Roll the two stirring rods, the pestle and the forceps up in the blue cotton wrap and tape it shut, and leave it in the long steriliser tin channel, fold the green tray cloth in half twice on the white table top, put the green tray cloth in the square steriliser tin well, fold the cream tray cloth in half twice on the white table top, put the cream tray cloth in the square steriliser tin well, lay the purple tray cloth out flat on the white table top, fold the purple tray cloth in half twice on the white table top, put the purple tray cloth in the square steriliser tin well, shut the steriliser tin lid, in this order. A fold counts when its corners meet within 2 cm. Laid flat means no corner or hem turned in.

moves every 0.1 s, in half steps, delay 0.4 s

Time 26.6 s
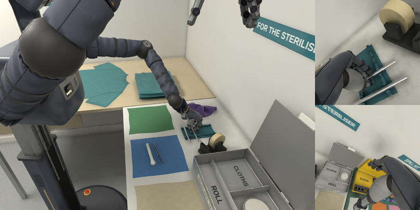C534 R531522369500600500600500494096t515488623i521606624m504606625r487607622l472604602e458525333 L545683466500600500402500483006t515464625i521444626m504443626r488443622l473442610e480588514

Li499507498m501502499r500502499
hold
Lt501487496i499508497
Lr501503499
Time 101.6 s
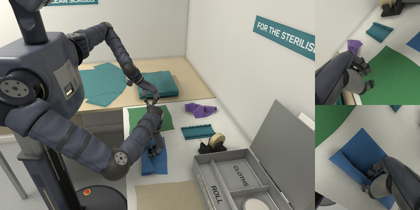C534 R482682430438577485575564518007t515534624i521555626m504556625r487558621l473551610e465622357 L486660499500600500400500508017t515469624i521438625m504437625r487437621l473435609e421576561

hold
hold
R498498500t501511497i500493498m500497499l500501500
R496496498t500505498i500499499m500502499r500503500l500505500
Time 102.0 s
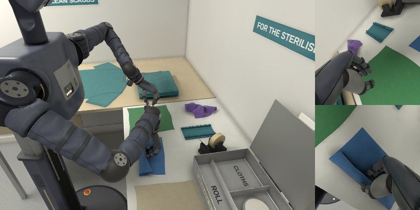C534 R480682429438577485574564519006t515534624i521555626m504556625r487558621l473551610e465622356 L486660499500600500400500508017t515469624i521438625m504437625r487437621l473435609e421576561

R496496498t500498500i500507500m500507500r500506501l499512500
R496496498t500495501i500509500m500508500r500506501l500513500
R496496498t500494501i500508500m500507500
R498496498t500496500m500503500l501506500
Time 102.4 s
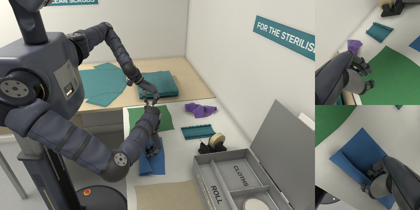C534 R480682429437577485574564519007t515534624i521555626m504556625r487558621l472551610e465622356 L486660499500600500400500508017t515469624i521438625m504437625r487437621l473435609e421576561

Rt500499500i500501500
hold
hold
hold
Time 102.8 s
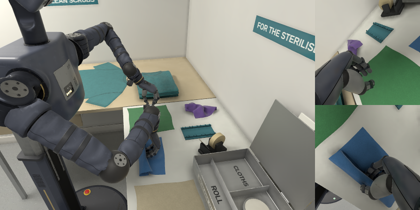C534 R479681429438577485574564519018t515530625i521563626m504564625r487564622l472564610e465622355 L486660499500600500400500508017t515469624i521438625m504437625r487437621l473435609e421576561

R504494502 L500488500
R508488503 L500478500500502500500
R510484503 L500472500
R512484503 L498470500
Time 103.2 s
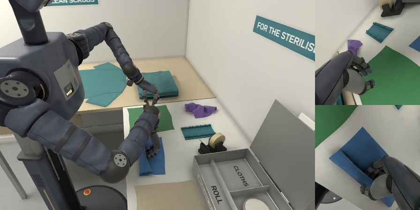C534 R479681429437577485574564519021t515529625i521565626m504565625r487565622l473567610e465622355 L486660499500600500400500508017t515469624i521438625m504437625r487437621l473435609e421576561

R512482503500500496500 L500466500
R512480503501500492500 L502462498
R506482501505502485500 L502462500
R500484500506502479500 L504466500
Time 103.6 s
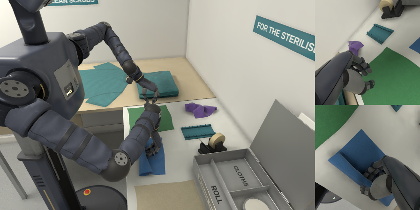C534 R480679429437576485574564519021t515529625i521565626m504565625r487565622l473567610e466621356 L486656499500600500400500509017t515469624i521438625m504437625r487437621l473435609e419575562

R496486498505500475500 L504468498
R494488499507500473500 L506466499
R494490499507502473500 L506466499
R496490498505502475500 L506468499
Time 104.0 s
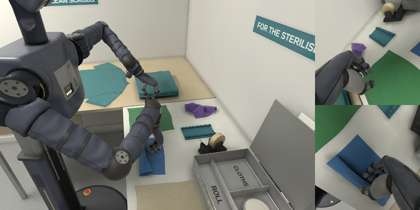C534 R483675430442581486578559519020t515529625i521565626m504565625r487565622l473567610e467619355 L486648499500600500400500509017t515469624i521438625m504437625r487437621l473435609e415575562

R496488496505500475500 L506468499
R494488499505500473500 L506468497
R494490499505502473500 L506468497
R494490499507502475500 L504468500
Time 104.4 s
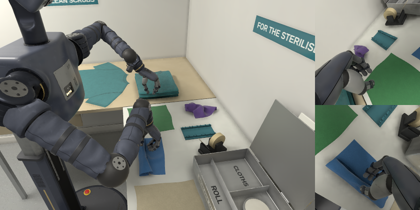C534 R483673430460591491589541521020t515529625i521565626m504565625r487565622l473567610e465619349 L487641498500600500400500509017t515469624i521438625m504437625r487437621l473435609e413574563

R494490499507500473500e495500486 L504468500
R494490499505500473500 L506468499
R496490498505502473500 L506468497
R496490498505502475500 L506468497
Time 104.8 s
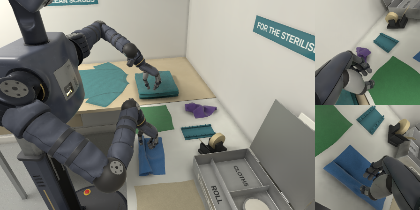C534 R482671430479598494595522521020t515529625i521565626m504565625r487565622l473567610e463620346 L489633498500600500400500509017t515469624i521438625m504437625r487437621l473435609e413574563

R494490499506500477500 L506470499
R494492499506500479500 L504474500
R496494498504502483500 L502480500
R498498498503500490500 L502488500
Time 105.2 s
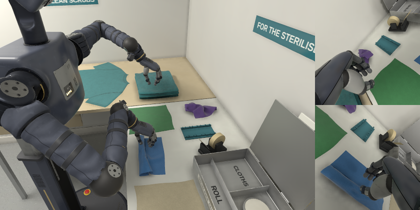C534 R482668430499600499598501521020t515529625i521565626m504565625r487565622l473567610e462621343 L490626498500600500400500509017t515469624i521438625m504437625r487437621l473435609e413573563

L502494500
R500500500500500498500
hold
R500500500
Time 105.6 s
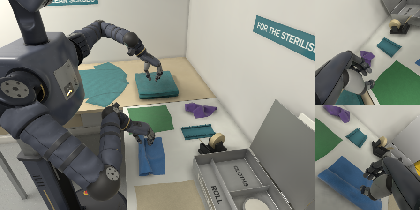C534 R481666430515599503597485520020t515529625i521565626m504565625r487565622l473567610e460623342 L491621498500600500400500509017t515469624i521438625m504437625r487437621l473435609e414573562

hold
Rt515506500i501513501m500505502r500501500
Rt538523491i503541497m499529505r499515502l498504500
Rt549541476i505564483m499561497r498535502l494517499
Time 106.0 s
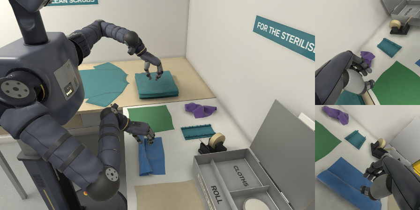C534 R482666430517598504596482520020t515529625i521565626m504565625r487565622l473567610e459623342 L491620498500600500400500509017t515469624i521438625m504437625r487437621l473435609e414573562

Rt536554461i505562472m500572482r496562489l489541489
Rt504556455i503535478m501554477r496564474l488546479
Rt488539470i501515487m501527482l493533480
Rt491518485i500507493m501510491l499516487
Rt494504498m500507493r500506494l500508492
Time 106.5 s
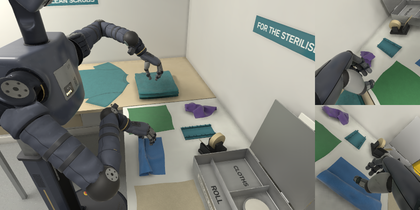C534 R482666430517598504596482520035t552548618i523603624m503594631r486580625l471572610e459623342 L491620498500600500400500509017t515469624i521438625m504437625r487437621l473435609e414573562

Rt501498502l501499501
Rt502499499l499502498
Rt502499498i500501499r500502498l500501499
Rt513494498
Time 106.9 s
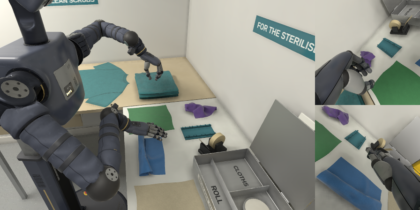C534 R482666430517598504596482520026t558603574i526641600m504648607r482643600l460618589e459623342 L491620498500600500400500509017t515469624i521438625m504437625r487437621l473435609e414573562

Rt513494499i500501499m500500499r500502498l500501499
Rt513493499i500502498r500502498l500501499
Rt513493498
Rt512492498
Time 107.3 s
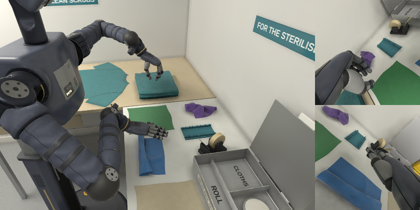C534 R482666430517598504596482520031t559602574i527644597m504653602r482646597l460621587e459623342 L491620498500600500400500509017t515469624i521438625m504437625r487437621l473435609e414573562

Rt512492498i501502498m500500501r500502498
Rt511492498m500499501r500502498
Rt510492497m500500501
Rt510491497i500499501
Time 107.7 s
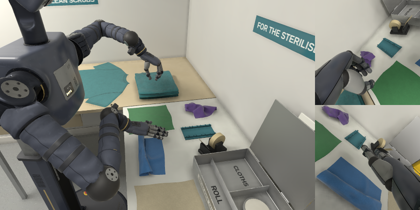C534 R482666430517598504596482520039t574595572i527645595m504653602r482647595l460623585e459623342 L491620498500600500400500509017t515469624i521438625m504437625r487437621l473435609e414573562

Rt508493498m500501499r500501498
R498502500t508492498i499498502m500501498
R490510497502500498500t507492497i499498502m500502498r500502498
R477522494503500494500t507492497m500499500r500502498
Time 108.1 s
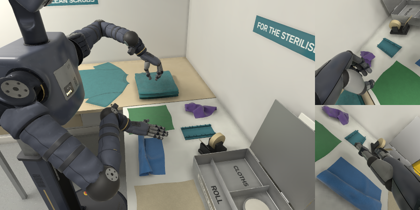C534 R482666430517598504596482520050t589585569i527647593m504653603r482648594l460623585e459623342 L491620498500600500400500509017t515469624i521438625m504437625r487437621l473435609e414573562

R463536492505502487500t508490496i500499501m500499501e475522493
R451546491506502483500t509489495e467530493
R445552490508500481500t508489495r500501498e459536492
R442556488508500481500t506490496e455538493
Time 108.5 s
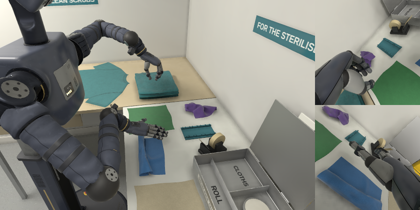C534 R481667430518598504596482520059t598575566i527644596m504655601r482647595l460623585e459624342 L491620498500600500400500509017t515469624i521438625m504437625r487437621l473435609e414573562

R442556488508502481500t505491497r500502498e453536497
R444556488508502481500t505490496r500502498e456534501
R453554491507500485500t506488495e462530504
R465550494505500489500t505489495e470524505
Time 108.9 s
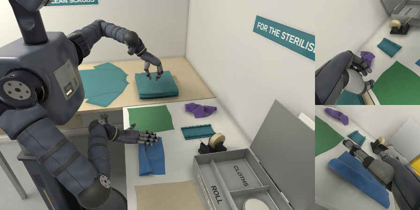C534 R471677428529595508593470519071t608563561i527643597m504654602r482647595l460623585e452630340 L491620498500600500400500509017t515469624i521438625m504437625r487437621l473435609e414573562

R482538498503500494500t505488495r500501499e481514506
R494530499t504489495e488508505
R500524500t503489495e494504505
R500520500t503490495e496504504
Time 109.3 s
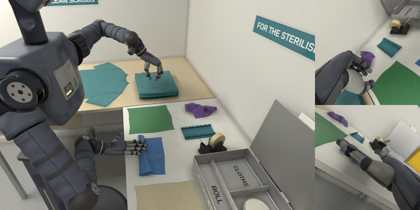C534 R460689426542590513588456516082t615551557i527643597m504654602r482648594l460623585e442638340 L491620498500600500400500509017t515469624i521438625m504437625r487437621l473435609e414573562

R500520500t502489494r500499501e496504504
R500518500t502488494
R500514500m500496505r500499501
Rt501495496m500496506r500498503
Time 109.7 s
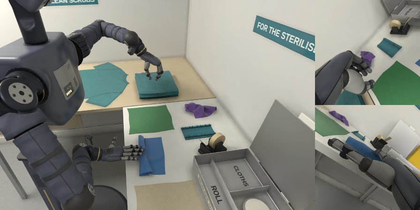C534 R458696425545588515587453515096t620537550i527643597m504655600r482649593l460623585e439640342 L491620498500600500400500509017t515469624i521438625m504437625r487437621l473435609e414573562

Rt501494496m501496506r500497503
Rt501493495m501496505r500498502
Rt500490496m500498502r500500499
Rt500492497r500500501
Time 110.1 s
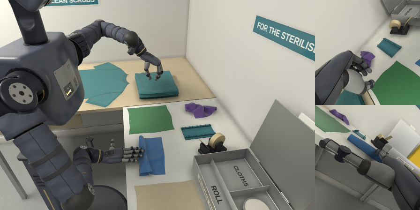C534 R458699426546588515587452515096t623524544i527643597m504660593r482648594l460623585e438641342 L491620498500600500400500509017t515469624i521438625m504437625r487437621l473435609e414573562

Rm500499502r500499501
hold
Rr500502498
Rm500502498r500502498
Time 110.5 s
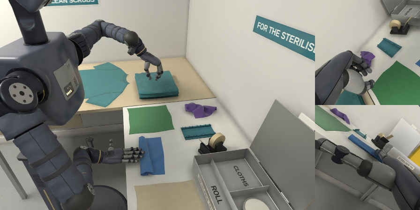C534 R458699425545588515587453515096t624517539i527643597m505655600r482645596l460623585e438641342 L491620498500600500400500509017t515469624i521438625m504437625r487437621l473435609e414573562

hold
Rr500502498
hold
R506500501m500502498
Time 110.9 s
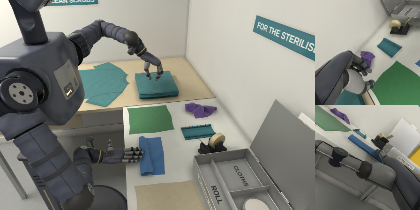C534 R458699425545588515587453515096t623512537i527643597m505654601r483644599l460623585e438641342 L491620498500600500400500509017t515469624i521438625m504437625r487437621l473435609e414573562

R514502503r499502498
R521502504m500502498
R522502504m499500500
R522504504
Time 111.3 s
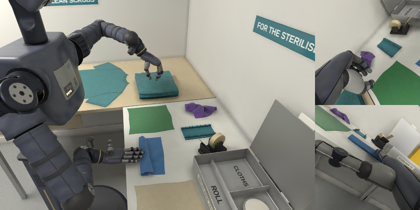C534 R458699425545588515587453515096t623512537i527643597m505655600r483646597l460623585e438641342 L491620498500600500400500509017t515469624i521438625m504437625r487437621l473435609e414573562

R522504504m500501498r500499501
R522504504e515494505
R522504504e515492505
R522504504r501498503e510494503
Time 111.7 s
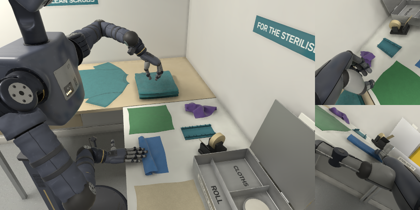C534 R462700426545588515587453515096t623512537i527643597m505657598r482648594l460623585e439640343 L491620498500600500400500509017t515469624i521438625m504437625r487437621l473435609e414573562

R524502504e510494503
R524502504r500499502
R522502504r500501498
R522502504
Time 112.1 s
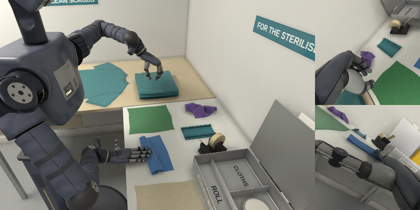C534 R467700427545588515587453515096t623512537i527643597m505656599r482647594l460623585e442639344 L491620498500600500400500509017t515469624i521438625m504437625r487437621l473435609e414573562

R523502506
R523502506
R522502504
R524502504
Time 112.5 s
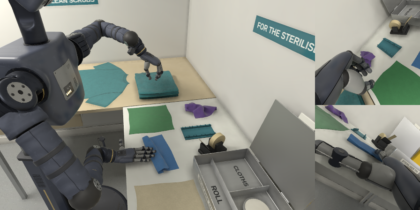C534 R472700428545588515587453515096t623512537i527643596m505656599r482646596l460623585e444638344 L491620498500600500400500509017t515469624i521438625m504437625r487437621l473435609e414573562

R524502504e515492505
R522502504e515492505
R521502504e510494503
R516502502e506494501
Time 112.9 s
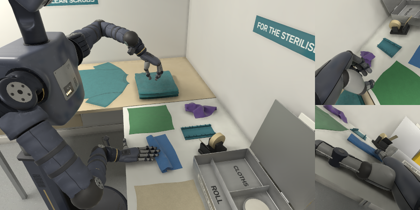C534 R477701429545588515587453515096t623512537i527643596m505656599r483646596l460623585e445637345 L491620498500600500400500509017t515469624i521438625m504437625r487437621l473435609e414573562

hold
hold
hold
hold
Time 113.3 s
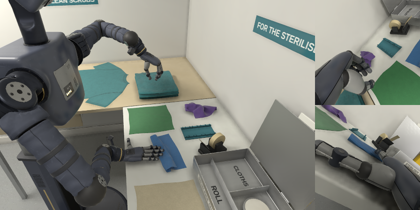C534 R481701430546588515587453515096t623512537i527643596m505656599r483647596l460623585e448636346 L491620498500600500400500509017t515469624i521438625m504437625r487437621l473435609e414573562

hold
hold
hold
hold
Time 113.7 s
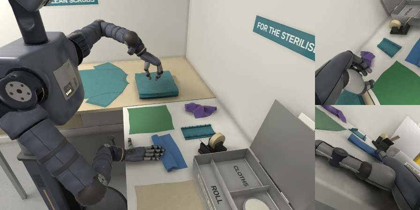C534 R482701430546588515587453515096t623512537i527643596m505656599r483647596l460623585e448636346 L491620498500600500400500509017t515469624i521438625m504437625r487437621l473435609e414573562

hold
hold
hold
hold
